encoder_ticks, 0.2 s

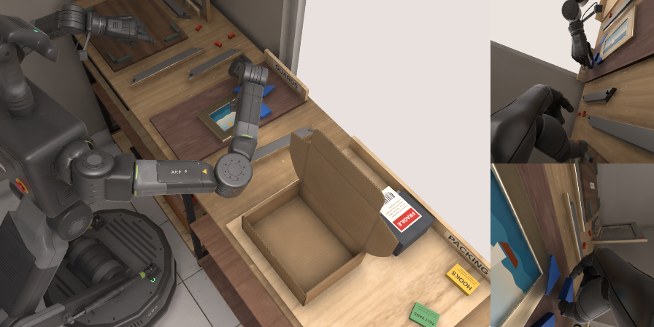R joints 80 45 -66 82 94 -51 -75, 655 -189 47, 62 0 -79, 0 100 0, 24, tips 15 19 124, 15 72 126, 6 44 71, -10 40 62, -21 39 56. L joints 63 48 -40 131 52 -67 2, 491 117 134, 58 -3 -81, -44 83 -34, 34, tips 15 -13 124, 15 -81 125, 6 -43 75, -10 -40 66, -22 -39 59. Torso joints 211. Base. Camera -170 -875 1158, 42 36 -83, 65 -76 0
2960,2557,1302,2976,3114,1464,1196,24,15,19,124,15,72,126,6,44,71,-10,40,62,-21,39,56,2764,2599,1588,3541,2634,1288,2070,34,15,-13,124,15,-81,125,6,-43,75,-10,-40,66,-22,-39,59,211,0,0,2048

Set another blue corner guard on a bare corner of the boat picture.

2943,2638,1317,3094,3107,1472,1259,9,16,26,123,16,66,125,6,43,68,-10,40,61,-21,40,55,2764,2599,1588,3541,2634,1287,2071,34,15,-13,124,15,-81,125,6,-43,74,-10,-40,66,-21,-39,59,211,0,0,2048
